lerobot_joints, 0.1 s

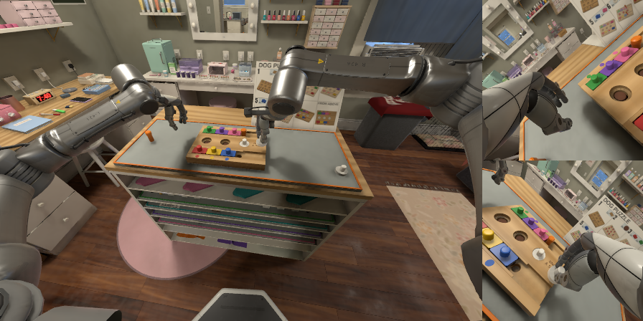R joints 93 51 -74 106 -115 75 -109, 616 -50 977, 4 0 -100, 99 13 4, 8, tips 16 37 134, 25 62 135, 6 61 135, -11 46 60. L joints 53 61 -38 108 59 -74 36, 713 290 962, 5 -1 -100, -96 26 -5, 33, tips 14 -26 134, 26 -75 135, 6 -76 136, -11 -44 71. Torso joints 622. Camera 138 5 1324, 71 3 -70, 5 -100 0
{"right_j1.pos": 93.3, "right_j2.pos": 51.1, "right_j3.pos": -74.5, "right_j4.pos": 105.6, "right_j5.pos": -114.6, "right_j6.pos": 74.7, "right_j7.pos": -108.7, "right_grip.pos": 8, "right_thumb_x.pos": 16.3, "right_thumb_y.pos": 36.8, "right_thumb_z.pos": 133.7, "right_index_x.pos": 25.3, "right_index_y.pos": 62.0, "right_index_z.pos": 135.4, "right_middle_x.pos": 6.1, "right_middle_y.pos": 60.9, "right_middle_z.pos": 134.9, "right_ring_x.pos": -11.2, "right_ring_y.pos": 46.3, "right_ring_z.pos": 60.1, "left_j1.pos": 53.4, "left_j2.pos": 61.4, "left_j3.pos": -37.9, "left_j4.pos": 108.2, "left_j5.pos": 59.1, "left_j6.pos": -73.8, "left_j7.pos": 36.4, "left_grip.pos": 32, "left_thumb_x.pos": 14.5, "left_thumb_y.pos": -25.8, "left_thumb_z.pos": 134.2, "left_index_x.pos": 25.8, "left_index_y.pos": -75.3, "left_index_z.pos": 135.3, "left_middle_x.pos": 6.4, "left_middle_y.pos": -75.5, "left_middle_z.pos": 135.7, "left_ring_x.pos": -11.1, "left_ring_y.pos": -43.6, "left_ring_z.pos": 71.1, "t1.pos": 621.8}

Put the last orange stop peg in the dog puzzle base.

{"right_j1.pos": 94.9, "right_j2.pos": 42.9, "right_j3.pos": -74.7, "right_j4.pos": 98.2, "right_j5.pos": -116.0, "right_j6.pos": 75.4, "right_j7.pos": -107.9, "right_grip.pos": 0, "right_thumb_x.pos": 16.3, "right_thumb_y.pos": 55.5, "right_thumb_z.pos": 127.3, "right_index_x.pos": 23.1, "right_index_y.pos": 51.4, "right_index_z.pos": 131.3, "right_middle_x.pos": 6.0, "right_middle_y.pos": 52.9, "right_middle_z.pos": 131.1, "right_ring_x.pos": -11.1, "right_ring_y.pos": 46.3, "right_ring_z.pos": 60.0, "left_j1.pos": 50.3, "left_j2.pos": 66.4, "left_j3.pos": -34.8, "left_j4.pos": 106.1, "left_j5.pos": 63.8, "left_j6.pos": -70.6, "left_j7.pos": 30.2, "left_grip.pos": 32, "left_thumb_x.pos": 14.5, "left_thumb_y.pos": -25.3, "left_thumb_z.pos": 134.1, "left_index_x.pos": 25.8, "left_index_y.pos": -75.3, "left_index_z.pos": 135.3, "left_middle_x.pos": 6.4, "left_middle_y.pos": -75.5, "left_middle_z.pos": 135.7, "left_ring_x.pos": -11.1, "left_ring_y.pos": -43.6, "left_ring_z.pos": 71.2, "t1.pos": 621.7}
